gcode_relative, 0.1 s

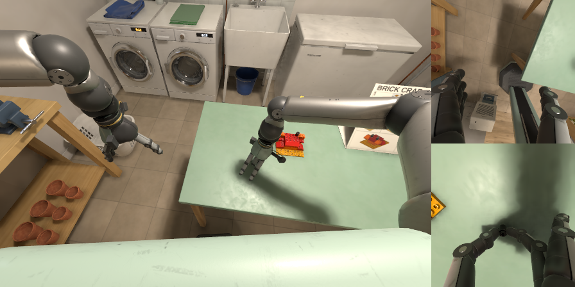R 482 -206 845, 0 0 -100, -75 66 0, 10, tips 0 -15 144, 23 93 137, 0 13 146, -23 97 133. L 421 242 1059, 0 0 -100, 0 -100 0, 126, tips 0 76 145, 23 -74 147, 0 -74 147, -23 -74 147. Base. Camera 126 -3 1526, 56 -2 -83, -4 -100 0

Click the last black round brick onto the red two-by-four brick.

T1 G91 G1 X0.0 Y0.1 Z0.6 A0.0 B0.0 C0.0 S0.0
T1 M100 (index) 0.0 -1.1 0.8
T1 M100 (ring) 0.0 -2.3 1.4
